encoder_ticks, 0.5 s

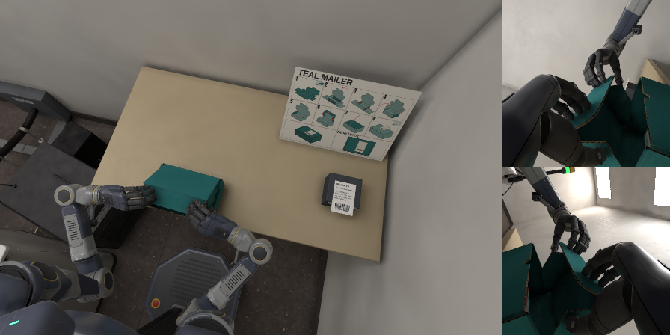R joints 80 -13 -52 114 83 -103 -112, 372 -66 992, 60 64 -48, -28 73 62, 59, tips 14 7 125, 20 80 125, 4 82 125, -12 78 122, -28 80 109. L joints 64 2 -37 106 96 -103 -110, 379 113 994, 54 -69 -48, 34 70 -63, 56, tips 15 -9 125, 21 -78 125, 4 -81 125, -12 -76 122, -28 -78 109. Torso joints 600. Base. Camera 263 -257 1883, 31 7 -95, 23 -97 0
2955,1901,1455,3345,2989,877,772,59,14,7,125,20,80,125,4,82,125,-12,78,122,-28,80,109,2780,2075,1628,3255,3138,873,801,56,15,-9,125,21,-78,125,4,-81,125,-12,-76,122,-28,-78,109,600,0,0,2048

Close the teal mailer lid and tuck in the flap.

2954,1903,1454,3345,2990,878,774,46,16,15,125,20,73,125,4,78,125,-12,76,122,-27,75,109,2779,2076,1627,3255,3138,874,803,40,15,-17,124,21,-70,124,4,-74,124,-12,-73,121,-28,-71,109,600,0,0,2048
